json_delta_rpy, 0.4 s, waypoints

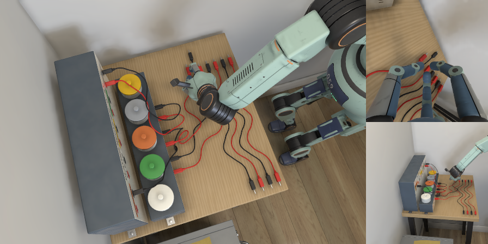R 542 -99 69, 7 -76 -65, -83 -40 38, 15, tips 0 -16 147, 14 8 147, -14 8 147. Camera 668 385 1026, -6 -33 -94, -97 22 -2

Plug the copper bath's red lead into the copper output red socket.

{"arm": {"position": {"x": -0.2, "y": -2.5, "z": -16.4}, "rotation": {"roll": -0.1, "pitch": -0.1, "yaw": 0.3}, "thumb": {"thumb_x": 0.0, "thumb_y": 0.2, "thumb_z": 0.2}, "index": {"index_x": -0.1, "index_y": -0.1, "index_z": 0.6}, "middle": {"middle_x": 0.1, "middle_y": 0.0, "middle_z": 0.6}}}
